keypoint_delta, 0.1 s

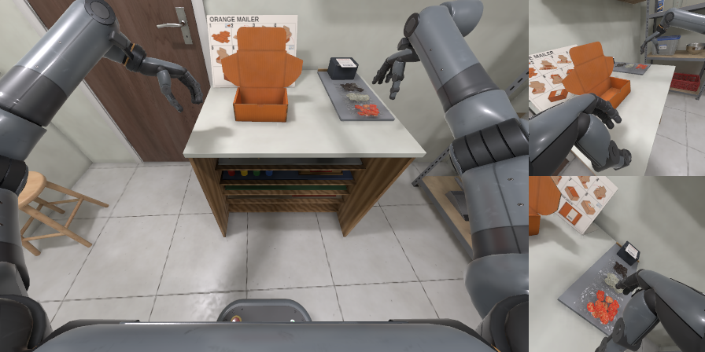R 420 284 644, 2 100 0, 0 0 100, 96, tips 17 -12 122, 29 106 124, 6 107 125, -18 107 121. L -224 271 513, 35 89 -30, -63 -1 -77, 48, tips 16 -14 123, 26 -79 125, 6 -79 125, -15 -79 121. Base. Head 0 50. Camera 1227, 0 76 64, 100 0 0

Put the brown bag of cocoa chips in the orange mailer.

R500502502500499500500500500t500500500i500500500m500500500r500500500 L500501502497500496503501503t500500500i500499499m500500499r500500500 B543500499 E499500
